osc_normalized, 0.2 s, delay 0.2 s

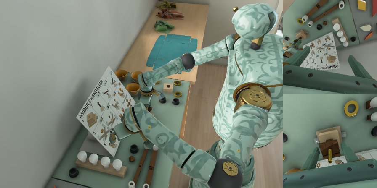R 500 3 106, 0 1 -100, 0 100 1, 62. L 485 366 328, 36 -33 -87, 68 73 0, 110. Base. Camera 247 920 1047, 22 -72 -66, -96 -27 -3

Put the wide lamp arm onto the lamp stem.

[0.000, -0.020, 0.212, 0.000, 0.000, 0.000, -0.13, -0.069, -0.098, -0.209, 0.088, 0.073, -0.159, -0.68, 0.000, 0.000, 0.000]
